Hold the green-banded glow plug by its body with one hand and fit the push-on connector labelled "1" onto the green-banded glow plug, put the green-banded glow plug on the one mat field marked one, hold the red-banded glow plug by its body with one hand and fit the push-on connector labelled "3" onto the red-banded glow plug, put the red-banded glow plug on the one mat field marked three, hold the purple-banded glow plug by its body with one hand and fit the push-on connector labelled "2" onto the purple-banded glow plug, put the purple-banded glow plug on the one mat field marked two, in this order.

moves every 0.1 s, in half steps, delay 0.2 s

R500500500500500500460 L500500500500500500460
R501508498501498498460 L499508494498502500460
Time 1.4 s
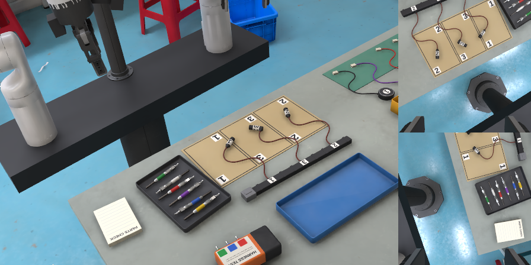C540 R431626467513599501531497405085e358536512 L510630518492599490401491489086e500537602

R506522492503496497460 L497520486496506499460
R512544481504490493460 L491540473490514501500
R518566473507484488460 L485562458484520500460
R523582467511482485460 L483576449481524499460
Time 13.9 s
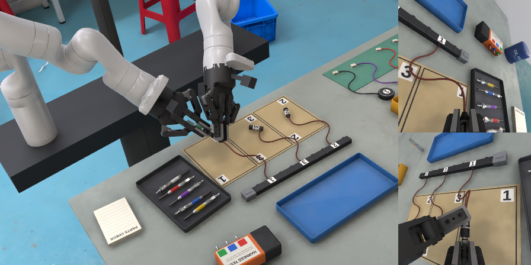C540 R479678468569572494440553441008e369575439 L489679463494563422445433450011e529566556

R498500500
hold
hold
hold
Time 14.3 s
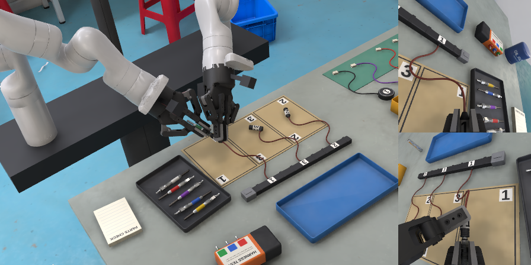C540 R479678468569572493439553442008e370574440 L489679463495563422445433450014e528566556

hold
hold
L500494508
L500488516
R502502500498500500500 L503478530
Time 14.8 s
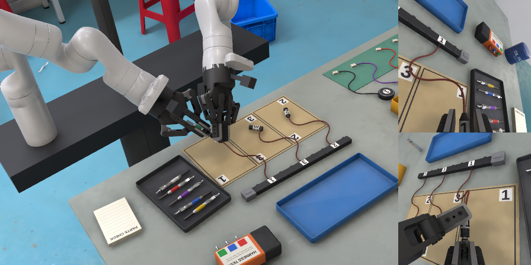C540 R479678468569572493439553442008e370574440 L489679463495563422445433450022e528566556

R503504497497500503500 L508476541504500499500
R507508496490500509500 L516480546507496496500
R511512493484500517500 L519492545511492493500
R515516492479500522500e570454565 L524500546515490492500
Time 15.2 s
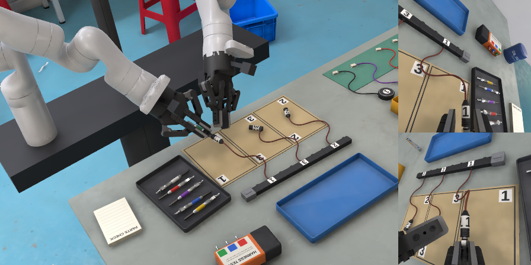C540 R479679468567573492438551440008e371574440 L490674471496564423445434449022e527560562

R514518488477500522500e576464565 L528504545516488490500
R515518488475500523500e578474563 L528506545518488489500
R516516490475500525500e576488555 L528504545518488491500
R515516492477500522500e569498544 L527502541515490492500
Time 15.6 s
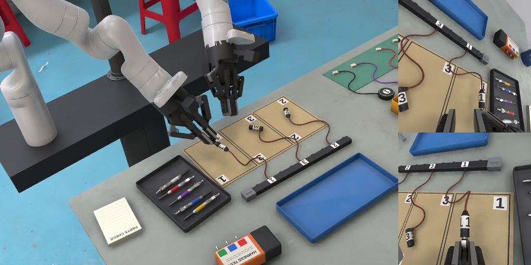C540 R482683466556580480432530433008e385566452 L496675481506572430445444438022e516551570

R513516493480500519500 L522504538514490490500
R511516493484500517500 L521504534515490492500
R507518494487500514500 L520502530513492493500
R505518497490500509500 L517504527511494493500
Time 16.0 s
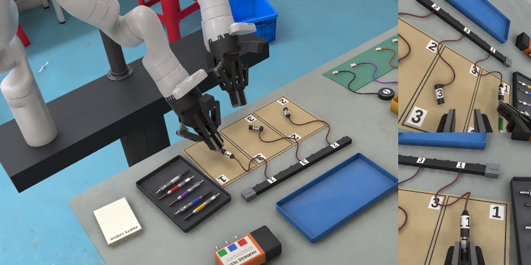C540 R485686464543584466429508430008e400565462 L501675490515578439447455428022e504545575

R504516499 L506504517507496496500
R502514500 L506502507
R500508500
R500506502500500500516
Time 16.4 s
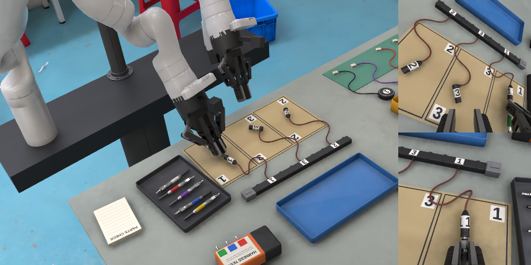C540 R486690463538584461429500430008e408568465 L504675494520581445449461424022e496543578

R500504500
hold
hold
hold
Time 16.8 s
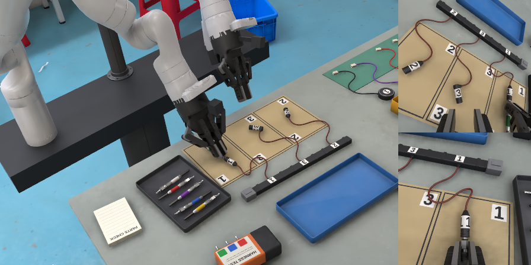C540 R486691463538584461429500430013e409569465 L504675494521581445449461423022e496543578

hold
hold
hold
hold
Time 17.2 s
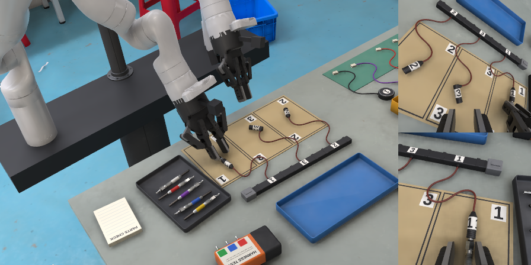C540 R486691463538584461429500430024e409569465 L504675494521581445449461423022e496543578

hold
hold
hold
hold
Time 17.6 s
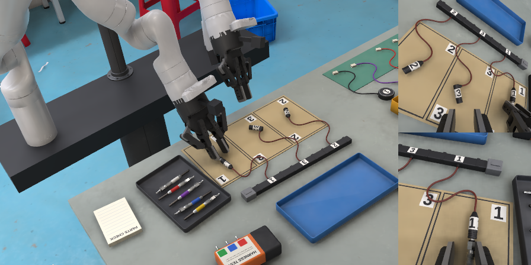C540 R486691463538584461429500430024e409569464 L504676494521581445449461423022e496543578

hold
hold
R499490502 L500500500500498500500
R495480503 L500500500502498500500
